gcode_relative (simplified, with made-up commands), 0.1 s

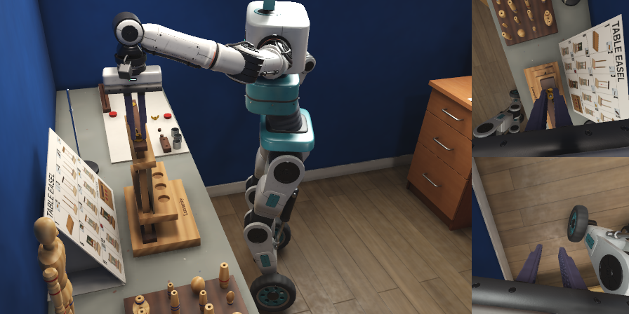R 20 -340 467, 0 0 -100, 0 100 0, 36. L 393 643 1167, 0 1 -100, 97 24 0, 13. Base. Camera 127 1608 1728, 2 -84 -54, -100 -4 3

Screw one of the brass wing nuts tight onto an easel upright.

T2 G91 G1 X-0.4 Y-0.3 Z-0.1 A-0.1 B0.0 C-11.3 S6.2
